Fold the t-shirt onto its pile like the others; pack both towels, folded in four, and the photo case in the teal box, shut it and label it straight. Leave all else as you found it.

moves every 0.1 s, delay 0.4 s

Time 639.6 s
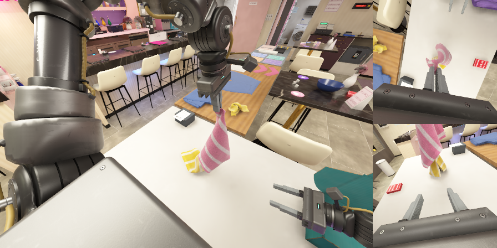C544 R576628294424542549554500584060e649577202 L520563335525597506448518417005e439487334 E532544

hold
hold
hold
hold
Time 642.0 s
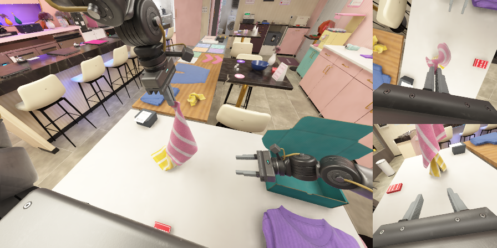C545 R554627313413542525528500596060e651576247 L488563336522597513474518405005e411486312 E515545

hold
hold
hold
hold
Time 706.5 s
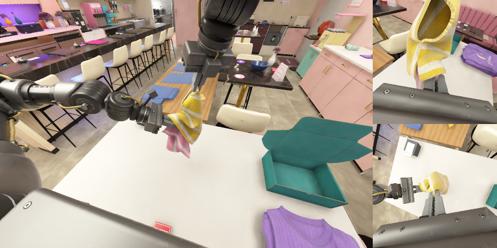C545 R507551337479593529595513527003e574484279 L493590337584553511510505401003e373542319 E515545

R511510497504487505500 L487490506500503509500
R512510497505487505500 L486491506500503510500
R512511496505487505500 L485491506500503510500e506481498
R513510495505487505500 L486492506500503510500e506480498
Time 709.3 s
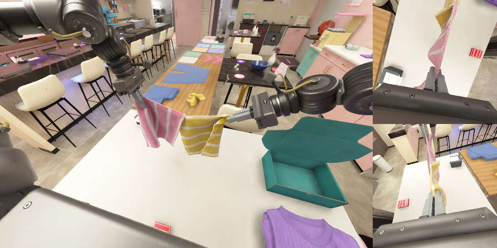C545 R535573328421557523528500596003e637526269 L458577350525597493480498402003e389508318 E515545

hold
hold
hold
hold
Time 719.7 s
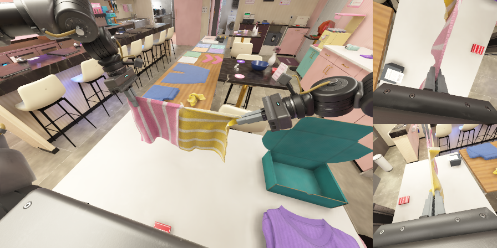C545 R543573325421557523527499596003e642528263 L450577353525597493479498402003e385509316 E515545

hold
hold
hold
hold
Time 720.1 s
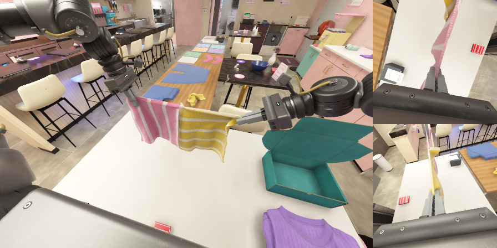C545 R543573325421557523527499596003e642528263 L450577353525597493479498402003e385509316 E515545

hold
R512500497 L489500502
R516500496 L485500503
R519500495 L483500504
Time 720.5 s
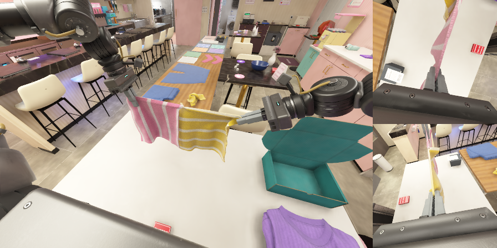C545 R543573325421557523527499596003e642528263 L450577353525597493479498402003e385509316 E515545

R520500495 L483500504
L485500504
hold
R513501498
hold
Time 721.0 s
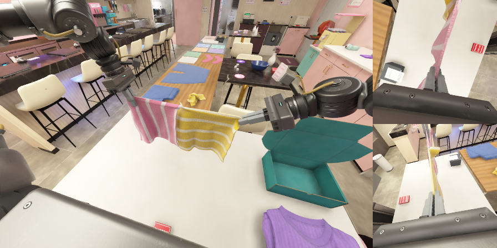C545 R545573324421557523527499596003e643529261 L448577353525596493479498402003e384510315 E515545

hold
hold
hold
hold
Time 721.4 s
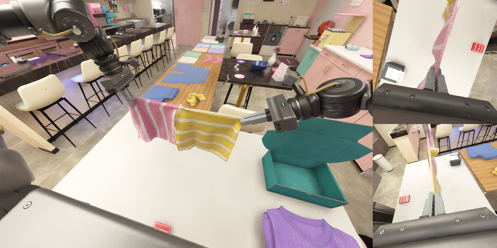C545 R546573324421556523527499596003e644529260 L447577354526596493479498402003e384510315 E515545

hold
hold
hold
hold
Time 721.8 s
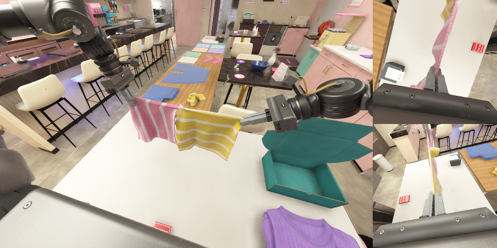C545 R546573324421556523527499596003e644529260 L447577354526596493479498402003e384510315 E515545

hold
hold
hold
hold
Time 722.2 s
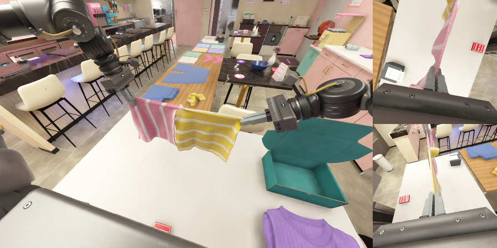C545 R546573324421556523527499596003e644529260 L447577354526596493479498402003e384510315 E515545

hold
hold
hold
hold
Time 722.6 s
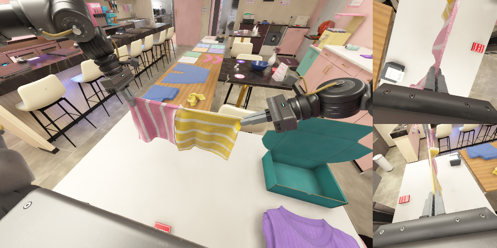C545 R546573324421556523527499596003e644529260 L447577354526596493479498402003e384510315 E515545

hold
hold
hold
hold
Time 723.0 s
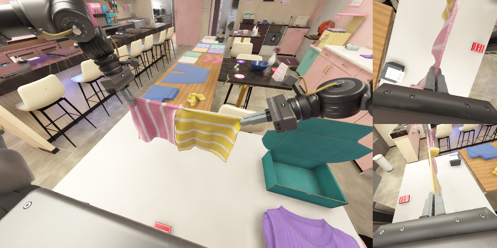C545 R546573324421556523527499596003e644529260 L447577354526596493479498402003e384510315 E515545

hold
hold
hold
hold
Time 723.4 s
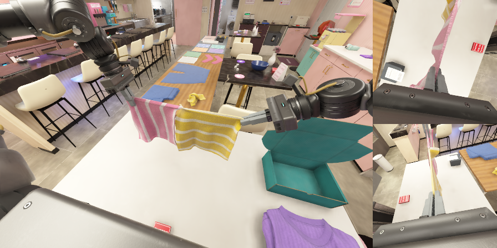C545 R546573324421556523527499596003e644529260 L447577354526596493479498402003e384510315 E515545

hold
hold
hold
hold
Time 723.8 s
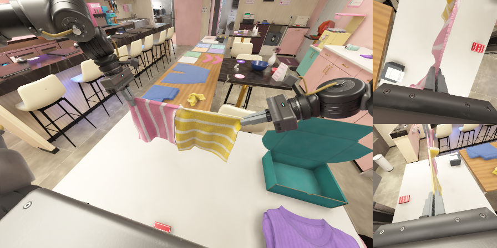C545 R546573324421556523527499596003e644529260 L447577354526596493479498402003e384510315 E515545

R505500500 L504500498
R496500503e495494505 L517500494e510494504
R492499504 L523499493
R491499504 L523499493
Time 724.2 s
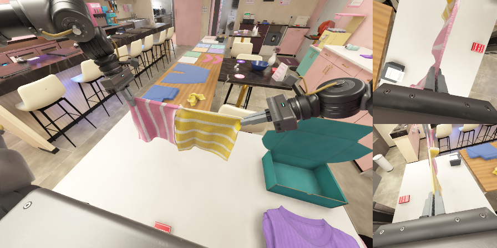C545 R546573324421556523527499596003e644529260 L447577354526596493479498402003e384510315 E515545

R493499502 L519499494
R496500500 L513500496
R499500499499500499500 L508500497
R500501499499500497500 L507500497500500501500
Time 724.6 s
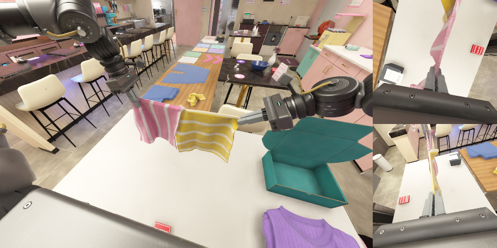C545 R543573325421557523528500596003e642528262 L453577352525597493480498402003e387508316 E515545

R500502499499500496500 L507501497
R500502499499500495500 L506502497500501501500
R501502498498500494500 L505502497500501501500
R501502498498500493500 L504502497501500502500
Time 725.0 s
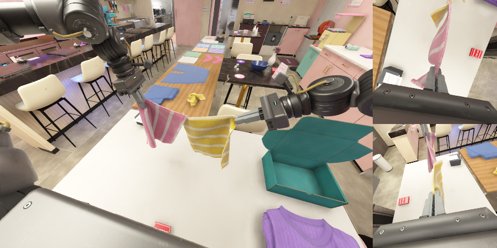C545 R541573326422558523528500596003e641527264 L459577350525597493480498402003e390508318 E515545

R501503498498500493500 L504503497501500502500
R501504497498500492500 L504504496501501502500
R501504497497501490500 L504504496501501502500
R501504497497500489500 L503504497501500503500
